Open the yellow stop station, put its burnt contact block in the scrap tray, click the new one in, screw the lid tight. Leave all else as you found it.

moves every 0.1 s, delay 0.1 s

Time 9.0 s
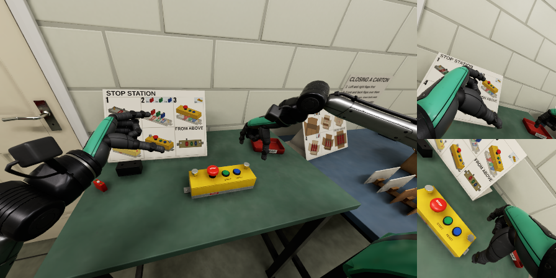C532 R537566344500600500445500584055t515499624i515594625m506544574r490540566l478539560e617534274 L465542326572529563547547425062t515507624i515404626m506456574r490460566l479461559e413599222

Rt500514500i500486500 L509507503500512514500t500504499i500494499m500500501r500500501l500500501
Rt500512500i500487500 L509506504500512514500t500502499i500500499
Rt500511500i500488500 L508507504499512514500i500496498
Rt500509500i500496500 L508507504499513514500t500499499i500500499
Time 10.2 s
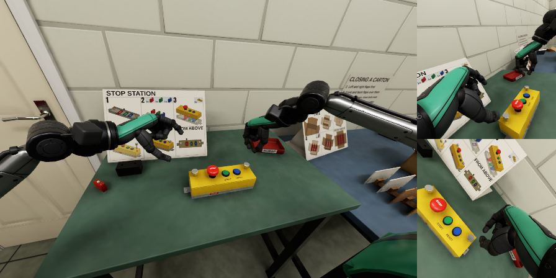C532 R537566344500600500445500584000t516536622i517557622m506544573r490540565l479539559e617534274 L477553329562575524469551420045t515495625i515415626m506456574r490460566l478461560e393571240

Ri499504501 L511507503500512514500t500497500
L511507503499512514500t500495500i500505500
L510507504499511514500t500498500
L510507504500511514500t500495500i500505500
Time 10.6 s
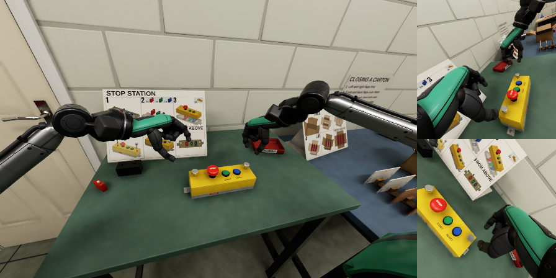C532 R537566344500600500445500584016t515525624i515569625m506543574r490540566l479539559e617534274 L481557330548587513445541427038t515490625i515420626m506456574r490460566l478461560e397565249

L511507503500512514500t500497500
L511507503500512514500t500495500i500505500
L511507503500512514500
L511507503500511514500t500496500i500505500
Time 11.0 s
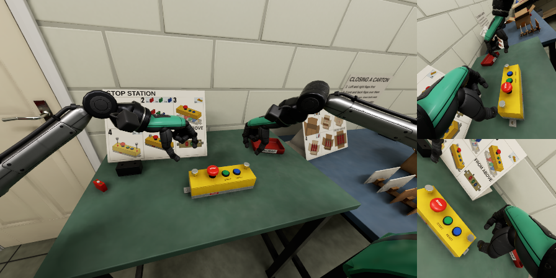C532 R537566344500600500445500584016t515525624i515569625m506543574r490540566l479539559e617534274 L485560331531595505426527439031t515486625i515425626m506456574r490460566l478461560e403559258

L511507503500511514500t500496500
L511508503500512514500t500495500i500504500
L511507503500511513500t500495500
L509506502500509512500t500495500
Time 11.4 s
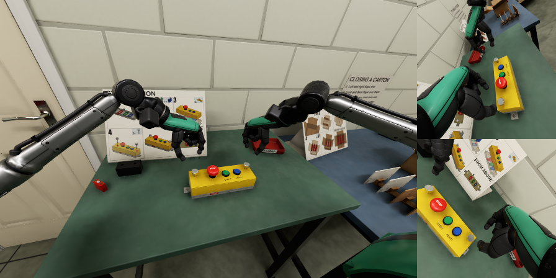C532 R537566344500600500445500584016t515525624i515569625m506543574r490540566l479539559e617534274 L489564333511599501412510453024t515481625i516429626m506456574r490460566l478461560e411553265

L505503501500505507500t501489498i501511498m500500499r500500499l501500499
Lt502478494i503522493m500500497r500500497l501500497
Lt499499500i499499500m500500501r500500501l501500500
L500500499500500500500r500500501l500500501
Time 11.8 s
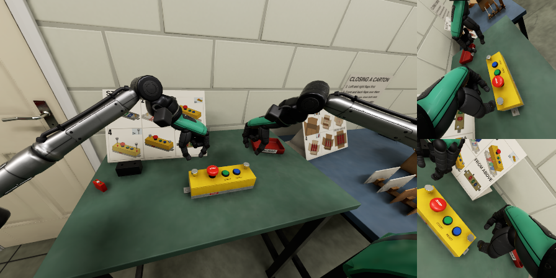C532 R537566344500600500445500584016t515525624i515569625m506543574r490540566l479539559e617534274 L491566333500600500408500461006t516469623i517440624m506456573r490460565l479461559e416549268

R500501500500501500500 L500501500500501500500m500500502
R500508499500506500500 L500508500500506500500
R499516499500511500500 L500515500500511500500t500502500
R498521499501514500500 L499521501500514500500
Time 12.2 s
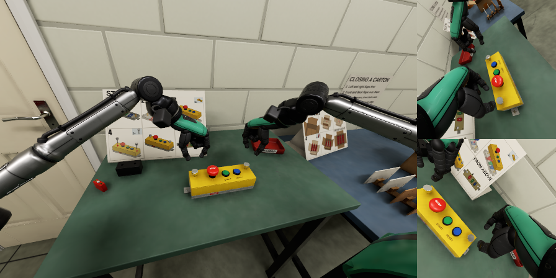C532 R537567344500600500448500586016t515525624i515569625m506543574r490540566l479539559e617534274 L491567333500600500407500464015t515474625i515432625m506456574r490460566l479461559e416550269

R498523499501516500500 L499522501500516500500
R499524499500516500500 L499523501500517500500
R499523499500516500500 L499522501500516500500e508505502
R498520499501515500500 L499521500500514500500e507503502
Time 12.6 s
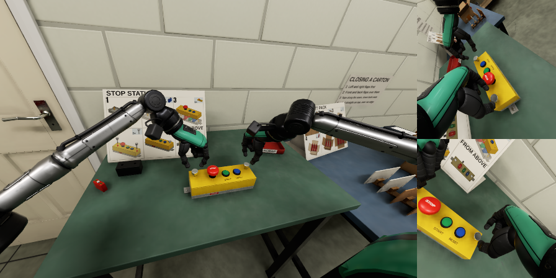C532 R537577344500600500469500595016t515525624i515569625m506543574r490540566l479539559e617536275 L490576334500600500401500486016t515475624i515432625m506456574r490460566l479461560e420554269

R499517498501513500500 L499516501500513500500
R499509499500513500500 L500509500500514500500
R500503499500516500500 L500503500500516500500
R500500500500521500500 L500499500500521500500
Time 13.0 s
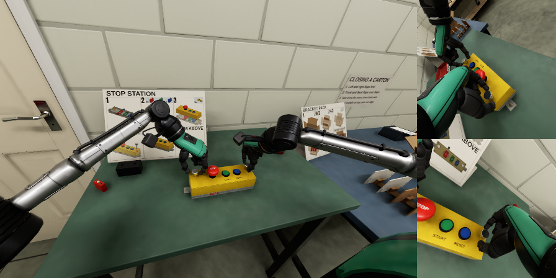C532 R536584344499600500489499599016t515525624i515569625m506543574r490540566l479539559e615539278 L490584334500600500400500508016t515475624i515432625m506456574r490460566l479461560e424555271

R500500500500525500500t500502500i500498500 L500499500500525500500t500497500i500503500e522481510
R499500500500522499500t500504500i500496500 L500500500500522500500t500495500i500505500e518478508
R499500499499517499500i500496500 L499500500500516500500t500495500i500505500
R500500499499514500500t500504500i500496500e489507513 L500500500500514500500t500495500i500505500e516485504
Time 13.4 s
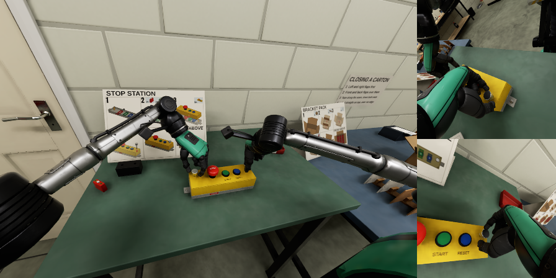C532 R536584344499600501522499598014t515526624i515567625m506543574r490540566l479539559e610546285 L490584334500600500408500539013t515473624i515434625m506456574r490460566l479461560e432548274

R500499500500514500500t500503500i499500500 L500499500500514501500t500498499i500503499
R500499500500510499500t500503501 L500499500500510501500t501491498i502510497m500500498r500500498l500500499e514487502
R500500499500502499500t500501500i500497499 L500500500500502500500t502483494i504519493m500500497r500500497l500500497
R500500500500483500500t501509497i502487497m500500498r500500498l500500499 L499500500501483500500t502478492i504522491m500500497l501500497
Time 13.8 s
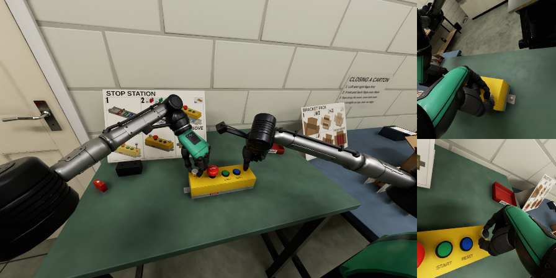C532 R536584344500600500540500592009t515530624i515566626m506543574r490540566l479539559e606549290 L490584334500600500417500556009t515470624i515436625m506456574r490460566l479461559e439543276

R500500500500463500500t502518493i504479493m500500497r500500497l501500497 L499500499500463500500m500500497r500500497e449509488
R500499499500451500500t502522492i504477492m500500497 L499499499500451500500t502479492i503523491m500500497r500500497l501499498
R499499499500446500500m500500497r500500497 L499499499500446500500i503523491m500500497l501500498
R499499499500447501500m500500497r500500497l501501497 L499500499500448499500m500500497r500500497l500500498
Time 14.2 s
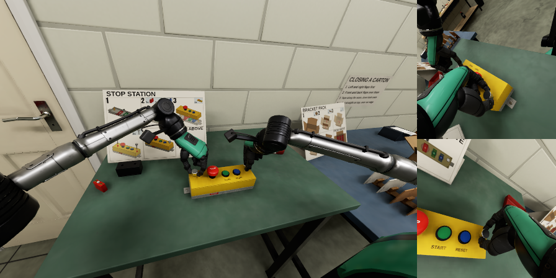C532 R536585344500600500497500600006t516532623i516563625m506543572r490540563l479539557e614541280 L490584334499600500401499514006t514468623i518437625m506456570r490460562l479460556e422545272

R499499499500451501500m500500497 L500500499500451499500t506480493m500500497l500500498e466488483
R500498499500454501500i504477491m500500497r500500497 L499500499500453499500
R500498499500454501500m500500497r500501497l500500498 L499500499501454500500t508479493m500500497r500499497l500499498
R499499499500454501500 L499500499501455500500e496473497
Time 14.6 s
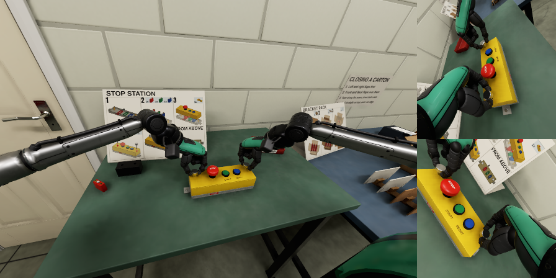C532 R536584344501600500431501572006t515533624i515563625m506544568r490540560l479540554e618534272 L490584334500600499417499444005t512467623i520438625m506456566r490460559l479460554e408541265

R499499499500453501500m500500497r500501497l500500498 L499500499500453500500
R499499499500452501500 L499500499500451500500t508479492m500499498r499499499l500499499
R499499499500449500500 L499501499500449501500e524487513
R499499498500446500500m500501498r499501499l500501499e471525538 L499501499500446501500
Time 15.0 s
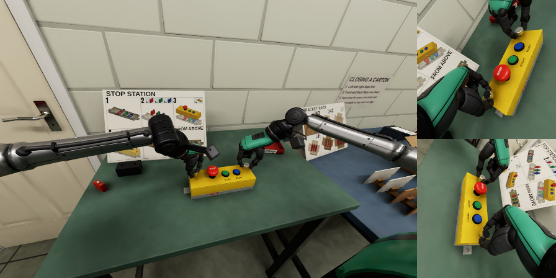C532 R536585344500600500401500511006t515532624i515563625m506544565r490541557l479540552e614541280 L490584334500600500471500404006t514467624i520437625m506456564r490459557l479459552e409532266

R499499498500444500500 L499501499500444501500r500498499
R499499498500444499500 L500500499500444501500
R499499498500447499500 L500500500500446501500e549502515
R499499498500453499500t503519494i503483494r500501499l500501500e467500527 L500500500500451501500t504481493i500521492
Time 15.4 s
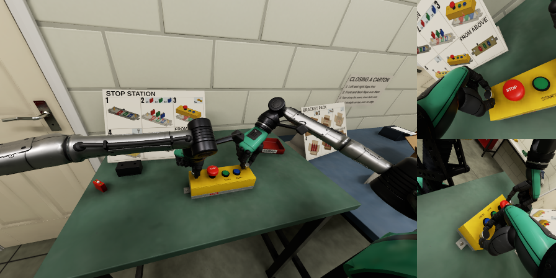C532 R536584344499600501423499436007t514531624i516562625m506545563r490542556l478541551e600551296 L490583334501600500549499413007t517468624i519438625m506455563r490457556l478458551e425529273

Rt501509498i501493498 Lt502491498i500507498
R500498499500501498500t500501500i500501500r500499500l500499500 L500500499500501501500t500499500i500499500r500501500
R500499499500527498500t499500500i499502500r500499500l500499500e519494487 L499500499500527501500t501500500i501498500
R500499499500546499500t500500499i500503500 L499501499500545500500t500501500i501498500
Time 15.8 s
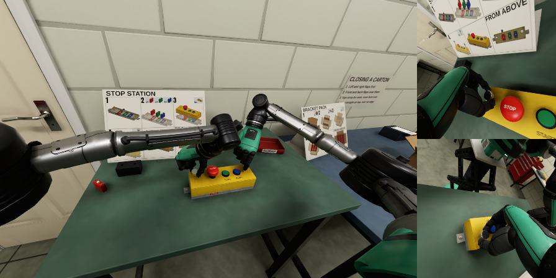C532 R536584344499600500453499412009t515529625i516561625m506545563r490542556l478542551e592551302 L490583334500600500578500437009t517470624i519438625m506455563r490457556l478458551e436530275

R501499500500555500500t501500499i500503500 L500500498500554499500t500501499i501498500e452496485
R501499500500557500500t501498499i500504500 L500499498501556499500t500502499i501497500
R501499500501558500500 L500498499501556499500t500502500
R501500500501557500500t500497500m500500501r500500501l501500501 L500499499500556499500i500498500
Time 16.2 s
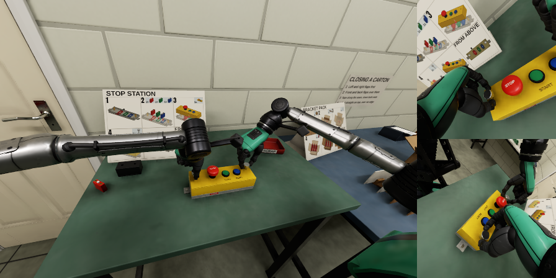C532 R536584344500600500406500466012t514527624i516565625m506545563r490541556l478541551e607546289 L490584334500600499516500401012t518471624i520434625m506455563r490458556l478458551e418529270

R501500500501553501500i500502500m500499506r500500504l501500503 L500499499500553499500e475506486
R500500500501549501500m500498507r500499504l501499503 L500499501501548498500
R500500500501547501500m500499507r500499507l501499506 L500498501501546498500i500501500
R500499500501546501500m500500506 L500499501500545499500t499502500i498501500m500501503r500501502l500501501
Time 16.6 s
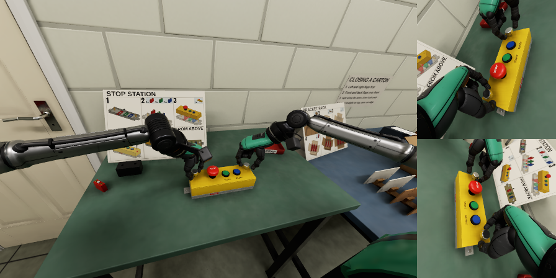C532 R536584344501600500409501542016t514525624i516568625m506543568r490541559l478540554e617537275 L490584334499600500443499418015t517473624i520432625m506455563r490458556l478458551e407533265

R500499500501545500500m500501504r500500504l500499504 L500499501500545499500i497500500m500501506r500503503l500501504
R500500500500546500500t501500501m500500502r500500502l500500502 L500500501500547499500t498502500r500501506l500501503
R500499501501549500500m500500501r500500502 L500500501500549499500i497499500m500500506l501502504e530509516
R499499501501552500500m500500501 L501500501500551499500m500500505r500500503l501502503
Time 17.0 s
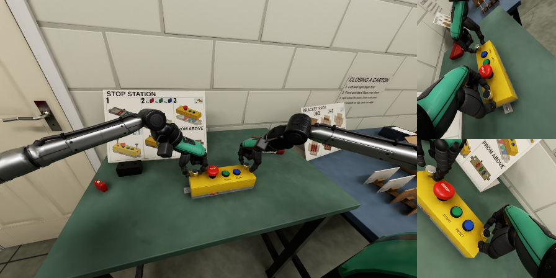C532 R536585343500600499455501589017t514524624i516568625m506543573r490540565l478539559e618535273 L490584334499600500404499472016t517475624i517432625m506456568r490460559l478460554e412542267

R499499501501555500500e475528540 L500499501500554500500m500500504r500500502l501501503e555496521
R500498500502542499500 L501500500500542500500r500500502
R500498500502520498500 L501499499500519500500m500500502r500500502l500500502
R500499499500505499500 Lr500500502
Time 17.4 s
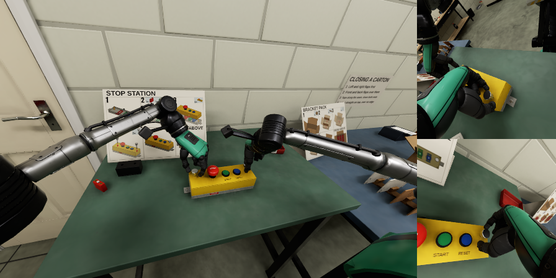C532 R536584343499600500525500597016t515525625i516568625m507543574r490540566l479539559e610544286 L490584334501600500409501542016t516475624i516432625m506457573r490460563l479461558e431541274

Lr500500502
Rt500502500i499502501 L499500500500500501500
R500500500500504500500t500506500i499497501 L500500501500504501500t499496500i499505500
R499499501500510500500 L501500501500510500500
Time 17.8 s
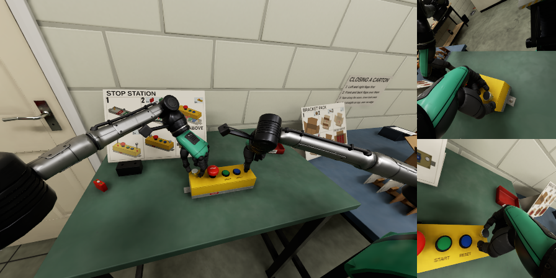C532 R536584344500600500529500596016t515525625i516569625m507543574r490540566l479539559e609545287 L490583334500600500411500545016t516475624i516432625m506457574r490460566l479461559e433541275

R499499500500510500500t500506500i500493500 L501499501500511500500t500496500i500505500e518493502
R499499500500506499500t500503499i501495499 L500499501500507500500t500496500i500504500
R500500500500503499500t501511497i502487497m500500498r500500498l500500499 Lt500496500i500501499
R500500500500502500500t501519493i503480493m500500497r500500497l500500497 L499500499500501500500t500498500i500505499
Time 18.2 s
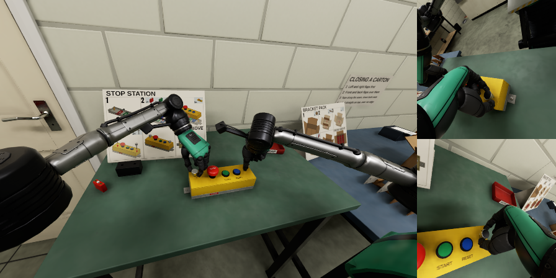C532 R536584344500600500540500592008t515531625i515565626m507543574r490540566l479539559e606547290 L490583334500600500417500556010t515471624i515435626m506457574r490460566l479461559e439539276

R500499499500489500500t502524491i504476490m500500497l501500497 L499500500501489501500t501490497i502514496m500500498r500500498l500499499
R500499499500469500500i504477491m500500497r500500497 L500500500500470501500t502482493i504522492m500500497r500500497l501500497e456500491
R500499499500455500500i504476491m500500497r500500497l501501498 L499500499500455500500t502479492i504525490m500500497l501499497
R500499499500448500500i504477491m500500497l501501498 L498500499500447499500t502478492i504525490m500500497r500500497
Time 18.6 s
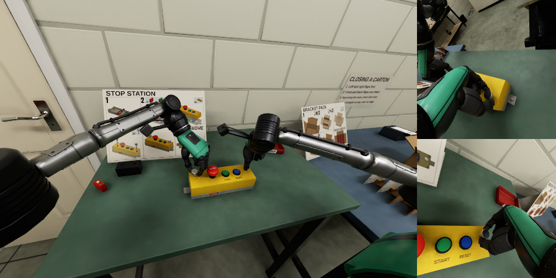C532 R536584344500600500522500598006t515532624i515563625m507543571r490540563l479539556e610544286 L490583334499600500408499539007t515469624i515437625m506456572r490460564l479461558e430539274

R500499499500447500500m500500497r500500497l500500498 L499499499500447499500m500500497r500500497l501499498e451487478
R500499500500450501500m500500497l500500498 L499500499500450499500m500500497l500500498
R500499500500453501500m500500497r500501497l500500498 L499500499500453499500t504478492m500500497r500500497l500500498
R499499500500455501500 L499500499501455499500e488466488
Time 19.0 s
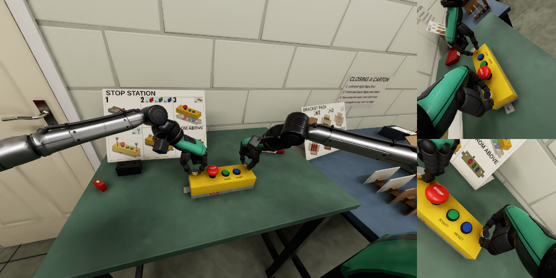C532 R536584344501600500450501586006t515533624i516563625m507543567r490540560l479540554e618535273 L490583334499600500406499466006t514468624i515438625m507456569r490460561l479460555e411534267

R499499500500458501500t503522492i503477491m500500497r500501498l500501498 L499500498500457500500t505478492m500500497r500499497l500499498
R499499500500458501500 L499501498500458500500
R499499500500457501500t504521492i503479492m500501498r500501498 L499501498500458500500m500500497l500499498e509486502
R499499499500456500500t503520493i503480493l500501499 L499501498500456500500r499499498
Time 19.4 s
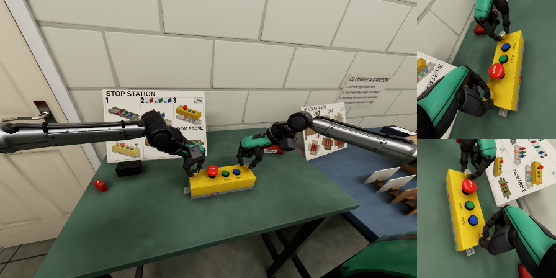C532 R536584344500600500408500539006t515532624i516563625m507544564r490541557l478541552e616537275 L490583334500600500445500416006t514468623i516438625m507456566r490459558l479460553e409520264

R498499499500452500500m500501499r500501499 L499501499500451501500
R498499499500447500500r499502499e471519538 L499501499500447501500m500499498l500499499
R499499499500445500500i503481493 L499501499500444501500
R498499498500444499500t501520493i503482493 L499501500500444501500t504478492i504524491r500498499e547508518
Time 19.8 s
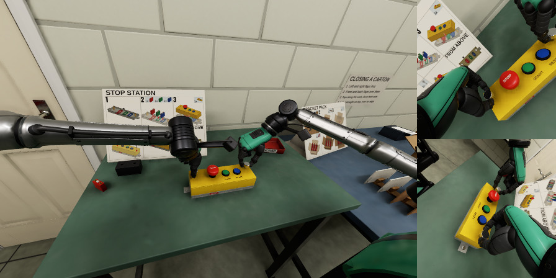C532 R536584344499600501405499470007t516532624i515562625m507545562r490542556l478542551e608545288 L490583334501600500512500401006t515468624i516438625m507456564r490458556l478459551e419517268

R498499498500447499500t501519494i503483494 L500500500500447501500e543525518
R498499499500454499500t501515495i502487496 L500500500500454501500t504482494i502518493r500499500e535538515
R498499499500477498500t500507498i500495499 L500500499500477501500t503493498i497508497r500501500
R499499499500504498500t500501500i500501500 L500500499500503501500t504500500i496498500
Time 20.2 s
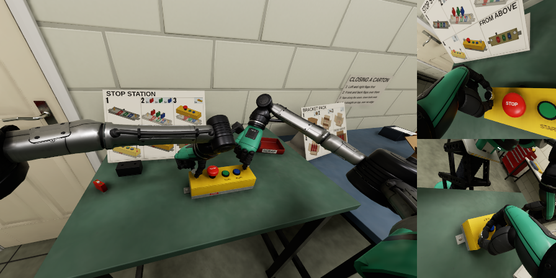C532 R536584344498600501451500413008t517531625i515562625m507545562r490543555l478542551e593550302 L490583334501600500577500437006t511469624i522440626m507455562r490457556l478458551e436526275

R499499498500529499500t499499500i500502500e521495486 L500500499500529500500t503501500i498497500r500501500e473506495
R500499498500546499500t499499500i500502500 L500500499500547499500t502501500i499497500e456511491
R500500499500554500500t500499499i500503500 L500500499500554499500t501502500i499498500
R501499500500557500500t501497499i500505500m500500501r500499501l500500501 L500499499500555500500t500504500i499495500m500500501r500500501l500501501
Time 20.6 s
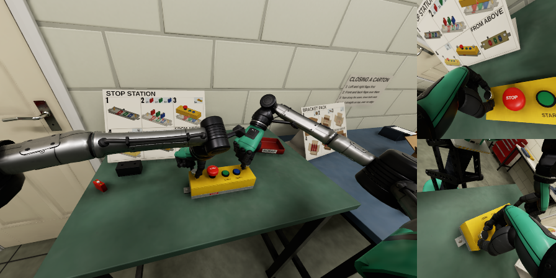C532 R536584344500600500426500433012t516527625i515564625m507545562r490543555l478542551e599548297 L490584334500600499552500415011t515471624i517436626m507455562r490458556l478458551e427529273

R501499500500557500500t500497499m500499506r500498504l500498504 L500500498500556499500i498496500m500501506r500501502l500502504
R501499500501556501500m499500507l500499503 L500499498500556499500r500501506l500501503e466509483
R501499499501553501500t499499500m499501507r500498506l501499504 L500499500501552498500m500500506r500501505l501501506
R501500499501550501500m500500503r500500504 L500498501501549498500m499500506l501500503
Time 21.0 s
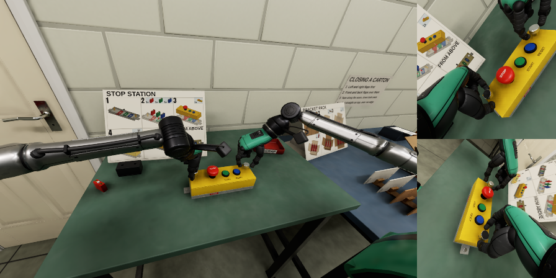C532 R536584344501600500400501509017t516524624i515568625m507544567r490541559l478541553e613541281 L490584334499600499473499404016t515475624i515432626m507456567r490459558l478460554e410533266

R500500500501548501500m500500502r500500503l501498504 L500499501500547498500m499500505r500500502l500500503
R500500500500547500500m500500502r500500502 L500499501500546499500m500501504r500500502l500500502
R500500500500547500500m500500502r500500502l501499503 L500500501500547499500m500500502r500500502
R500500500501548500500m500500502r500500502 L500500501500549499500r500500502e524512513
